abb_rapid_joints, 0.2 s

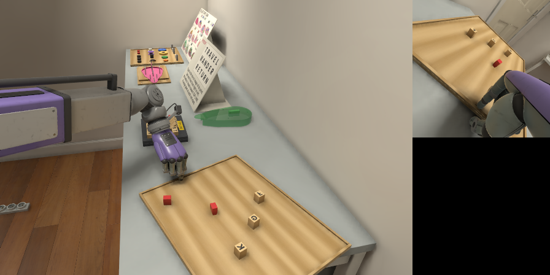R joints -23 76 147 -35 -90 114, 633 126 842, 0 0 -100, 6 -100 0, 2, tips 15 34 122, 15 65 122, 6 36 87, -8 32 79, -18 32 70. Torso joints 696. Base. Camera 329 -473 1385, 47 70 -53, 83 -55 1
MoveAbsJ [-22.8,75.8,147.3,-34.6,-89.9,113.9], vmax, fine, tool0;
g_MoveTo 1.9;
Set_thumb [14.7,34.0,121.9];
Set_index [15.4,65.4,122.5];
Set_middle [6.2,36.3,86.7];
Set_ring [-8.3,31.8,78.5];
Set_little [-18.3,32.1,70.4];
Set_torso [696.3];
Set_base [0.0,0.0,0.0];

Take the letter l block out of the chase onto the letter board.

MoveAbsJ [-23.3,76.1,159.6,-34.1,-90.7,114.8], vmax, fine, tool0;
g_MoveTo 0.0;
Set_thumb [15.2,33.4,121.8];
Set_index [15.4,60.4,121.5];
Set_middle [6.1,36.0,87.4];
Set_ring [-8.3,31.8,78.4];
Set_little [-18.1,32.3,70.7];
